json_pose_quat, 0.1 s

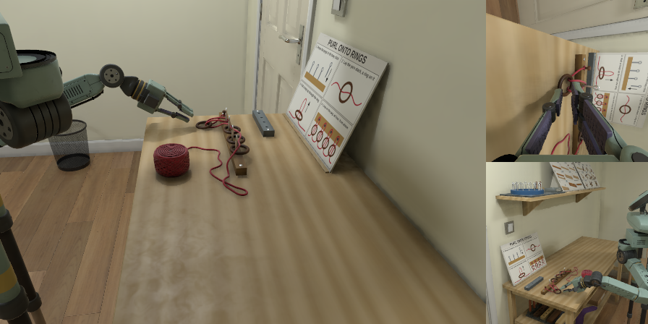R 657 214 44, 78 -36 -52, 47 -22 85, 15. Base. Camera 194 -746 462, 51 71 -49, 82 -57 4
{"arm": {"position": [0.657, 0.214, 0.044], "rotation": [0.413, 0.734, 0.469, 0.265], "gripper": 0.015}, "base": [0.000, 0.000, 0.000]}

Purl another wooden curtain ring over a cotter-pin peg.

{"arm": {"position": [0.658, 0.214, 0.067], "rotation": [0.357, 0.763, 0.487, 0.229]}}
